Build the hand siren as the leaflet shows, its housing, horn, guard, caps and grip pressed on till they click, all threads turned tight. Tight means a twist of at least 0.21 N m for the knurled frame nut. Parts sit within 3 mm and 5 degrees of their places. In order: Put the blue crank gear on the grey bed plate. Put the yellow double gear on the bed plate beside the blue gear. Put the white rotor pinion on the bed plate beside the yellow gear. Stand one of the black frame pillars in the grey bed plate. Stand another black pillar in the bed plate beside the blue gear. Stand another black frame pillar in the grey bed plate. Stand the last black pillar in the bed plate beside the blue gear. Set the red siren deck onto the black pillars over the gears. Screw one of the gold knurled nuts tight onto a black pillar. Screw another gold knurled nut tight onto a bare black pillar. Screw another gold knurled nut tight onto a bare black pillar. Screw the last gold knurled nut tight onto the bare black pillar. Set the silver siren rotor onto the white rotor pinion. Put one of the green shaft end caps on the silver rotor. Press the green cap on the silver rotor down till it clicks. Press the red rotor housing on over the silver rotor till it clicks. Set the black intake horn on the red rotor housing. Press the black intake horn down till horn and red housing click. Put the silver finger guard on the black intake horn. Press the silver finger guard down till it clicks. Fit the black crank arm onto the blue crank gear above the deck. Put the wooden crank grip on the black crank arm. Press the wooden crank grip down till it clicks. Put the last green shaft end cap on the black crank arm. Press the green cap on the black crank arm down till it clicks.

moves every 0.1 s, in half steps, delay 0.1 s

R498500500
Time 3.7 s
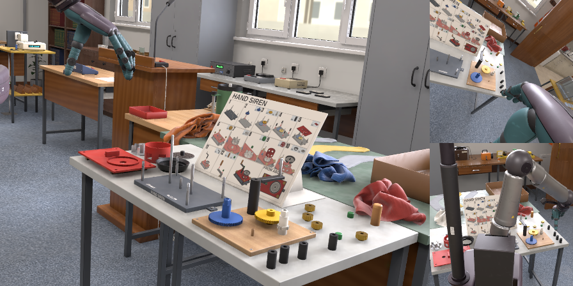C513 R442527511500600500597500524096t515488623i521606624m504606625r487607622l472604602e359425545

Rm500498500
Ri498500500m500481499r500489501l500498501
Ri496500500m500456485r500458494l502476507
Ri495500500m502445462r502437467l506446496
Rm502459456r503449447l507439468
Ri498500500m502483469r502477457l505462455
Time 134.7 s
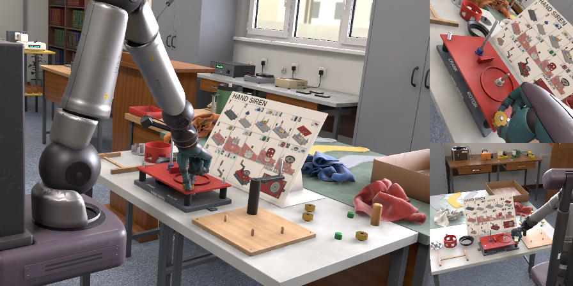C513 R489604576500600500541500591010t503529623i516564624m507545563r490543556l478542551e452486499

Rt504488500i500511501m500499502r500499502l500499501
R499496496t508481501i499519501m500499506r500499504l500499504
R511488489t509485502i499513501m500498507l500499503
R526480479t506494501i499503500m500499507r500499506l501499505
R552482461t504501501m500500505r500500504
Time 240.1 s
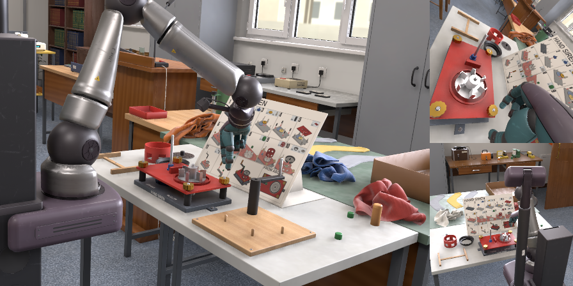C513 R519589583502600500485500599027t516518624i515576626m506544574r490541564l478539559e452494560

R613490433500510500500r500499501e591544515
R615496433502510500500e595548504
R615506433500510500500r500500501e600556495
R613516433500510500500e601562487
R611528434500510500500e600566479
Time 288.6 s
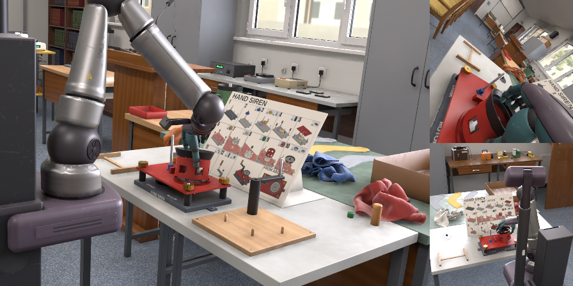C513 R490590597508594532468472591070t515503625i521587626m504590625r488587622l472588609e435487553

R495504509l500499500
R497502504494500497500r500499500
hold
hold
Rr500499500
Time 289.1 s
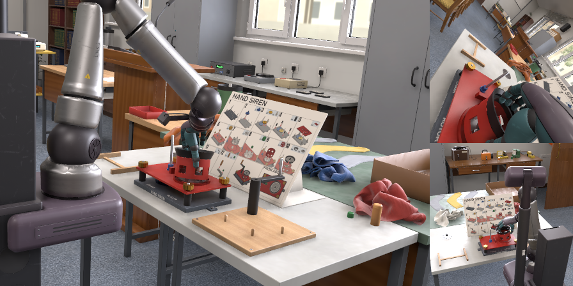C513 R490590597511596526468479592071t515502624i521586626m504589626r488585622l472587609e433486551

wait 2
Rt500503501i500503500m500503500r500503500l500504499
Rt497490498i500516497m500515497r500517498l500514495
R498498502t499479494i500528493m500525494r500528494l500523489
Rt501476492i500527492m500525493r500524495l501520489
Rt500483493i501521492m500515495r500517494l500512492
Ri501509495r500508497l499508494
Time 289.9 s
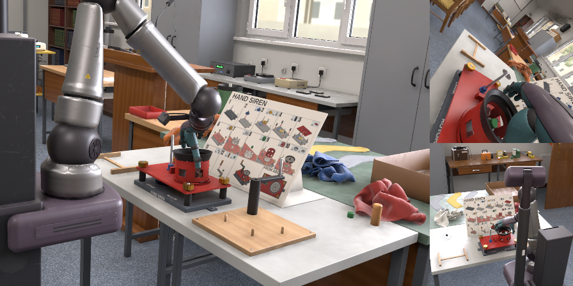C513 R489590598510596526468478592096t515477617i521617618m504617619r488615616l473611597e433487551

R500492498498498500500t500498498i500502498
R500480498494498503500i500498501
R502470500487498506500t501500500
R504468503475498509500i500499501
R507468507467498512500e488502516
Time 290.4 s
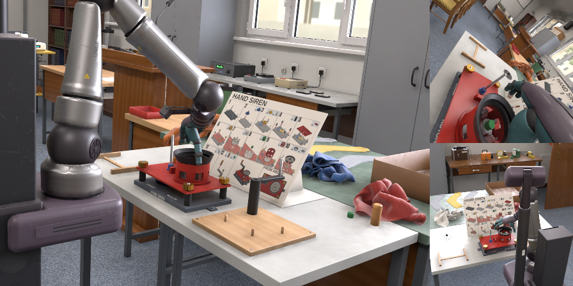C513 R490586598507598520467484593096t515476616i521618617m504618618r487618614l471616594e431486548

R509470509462498515500e494508533
R509476507469498512500
hold
R502494500494500503500
hold
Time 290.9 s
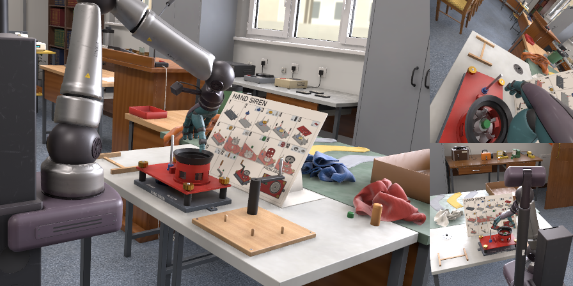C513 R491582599500600500467499594096t515476616i521618617m504618618r488618614l471616594e431487553

hold
R500500498500500500500
Ri499499500m500498500
Rt500503502i498496502m499477502r500490503l500498502
Rt503507505i496492505m500444490r500453501l501478511
Rt501510506i495490506m502434466r501431478l505439505
Rt502509505i496491505m502453461r502439454l507428476
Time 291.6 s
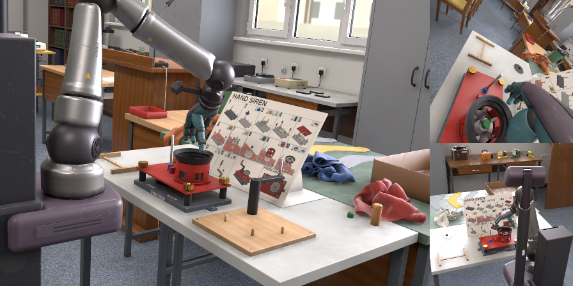C513 R491582599500600500467500594090t517482620i517611621m504563607r488571614l473588606e431487553

Rt498506502m502481469r502469454l505452457
Rt499503501m501495486r501491476l502484464
Rm500498493r501499494l501499483
Rt500502501m500499497r500500496
Rt500517502i500488502l501500497
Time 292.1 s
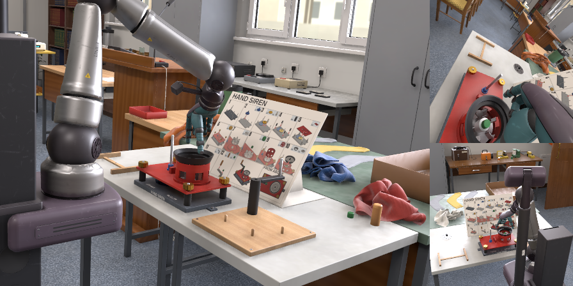C513 R491582599500600500467500594071t515488623i515605624m506543575r490540569l479539561e431487553

R499500496i500484502r500500497
R499502496i500485501
R499504496t500503500i500494501r500500499
R500504498t501527498i502472498m500500497r500500497l500500498
R500504498t500511500i501489500m500500499r500500499l500500499
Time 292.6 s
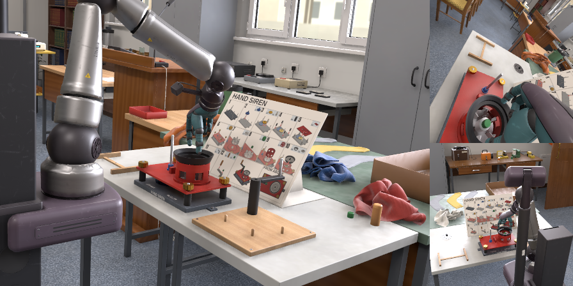C513 R491583599500600500467500594038t515509625i515583627m506543574r490540566l479539559e431487554

R500506498t502533493i503469493m500500498r500500498l500500498
R498508496t499486500i498516500m500500502r500500501l500500501
R498510496i498518500
R499512496
R499516496r500500501
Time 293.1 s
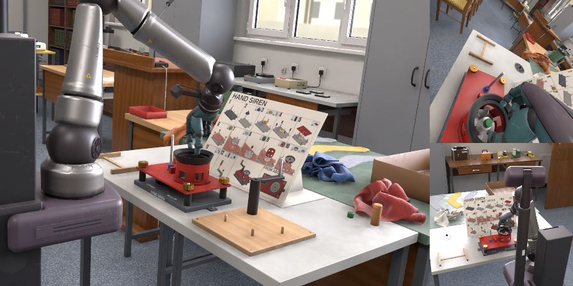C513 R491585599500600500467500594040t515509625i515585625m506543574r490540566l479539559e431488555

R499516496i500502500
R499516496
R499512496
R499512496
R500510498
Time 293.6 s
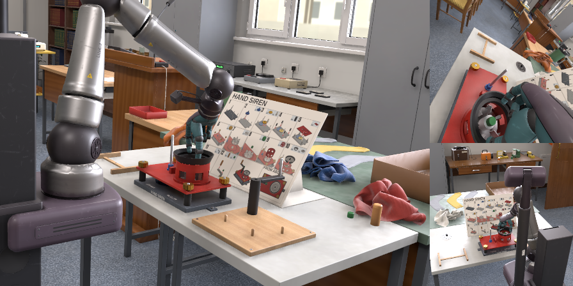C513 R491588598500600500467500594043t515507625i515587625m506543574r490540566l479539559e433488557

R500512498
R500512498
R500516498t500498499i500502500
R500520498t500497499i500503500
hold
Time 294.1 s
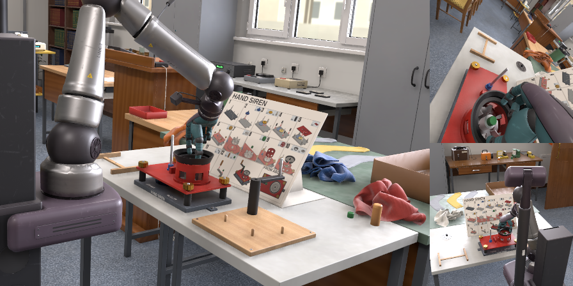C513 R491589599500600501467499594041t515508624i515585625m506543574r490540566l479539559e433489558

R498520496
Rt500496500i500504500
Rt499496500
Ri500505500
Rt499495501
R500520498
R500524498i500506500
R500528498
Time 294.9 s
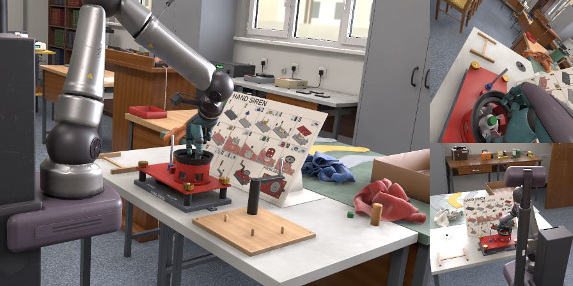C513 R491589598500600501467499594041t515508625i515585625m506543574r490540566l479539559e433489558

R498532496t499494500
R498532496t499493500i500507500
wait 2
Rt499492499i500508499
hold
R499534496
R499534496498500500500t499491500i500509500
R498536496
hold
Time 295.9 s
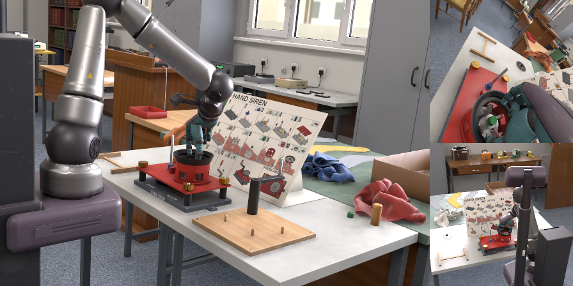C513 R491589598500600501467499594041t515508624i515586625m506543574r490540566l479539559e433489558

Rt499490499i500510499
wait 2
Rt500490500i500511499
Rt501490500
R499538496t502490500
Ri500512499
hold
Ri500512499
hold
Ri500513499
hold
R498536498t500500501i499500500
R498520498t499510500i499490500
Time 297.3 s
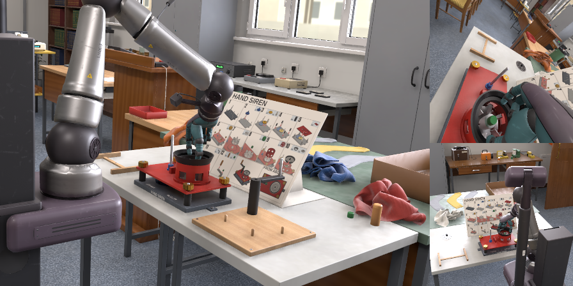C513 R491589598500600501467499594041t516509624i515586625m506543574r490540566l479539559e434489558

R498502498t499511500i499489500e494500499
R500488498i500488500e491496491
R500474498e488492483
R498458502t502522496i503478496m500500498r500500499l500500499e485488476
R497450510t505544483i507458483m500500497r500500497l500500497
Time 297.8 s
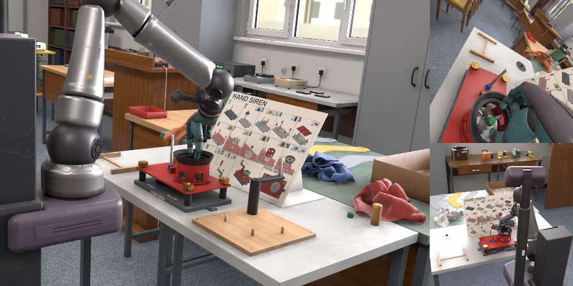C513 R491586599500600500467500594018t515523624i515571625m506543574r490540566l478539559e432488555

R495456537t500502500i500495500m500501500r500501500l501500500
R492468566t499482505i498518505r500500501
R490484596m500500502l500500502
R488496614t499489502
R487504623e499526569
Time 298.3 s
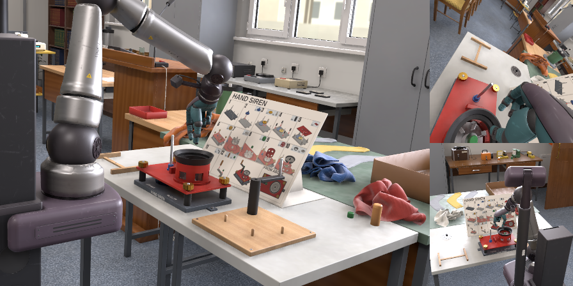C513 R490579614500600499467501594021t515522625i515572626m506544574r490540566l479539559e430489558

R486508627502504500500e495530573
R486510627502508500500e493534571
R486514627502512500500e495536569
R488518625502514500500e494540567
R486522625502514500500e495542569
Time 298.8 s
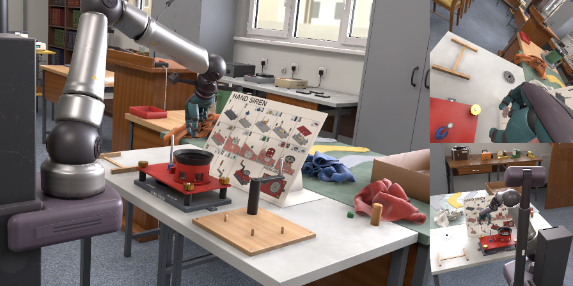C513 R487582642500600499472501596022t515521625i515573626m506543574r490540566l478539559e429496574

R485528623502514498500e495548569
R485532623502514498500e495552571
R485538621502516500500e497558571
R487540619502516500500e499564571
R487544617502516500500e501570568
